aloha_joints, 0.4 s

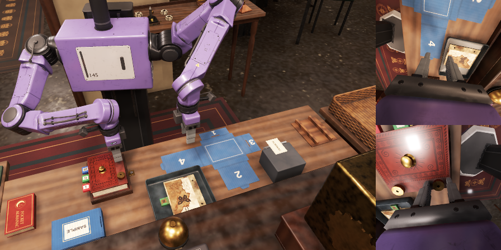R joints 63 14 108 104 17 134 106, 400 29 74, 0 0 -100, -96 -29 0, 40. L joints 165 43 11 122 -33 -72 -21, 420 293 173, 0 0 -100, 97 26 0, 40. Torso joints 707. Base. Camera 1093 242 869, -72 5 -69, 7 100 0
[2.875, 0.751, 0.200, 2.127, -0.571, -1.259, -0.373, 0.43, 1.098, 0.248, 1.883, 1.817, 0.291, 2.336, 1.849, 0.43, 0.707, 0.000, 0.000, 0.000]

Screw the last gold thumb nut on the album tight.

[2.875, 0.751, 0.200, 2.128, -0.571, -1.259, -0.373, 0.43, 1.157, 0.249, 1.900, 1.831, 0.322, 2.387, 1.837, 0.43, 0.707, 0.000, 0.000, 0.000]
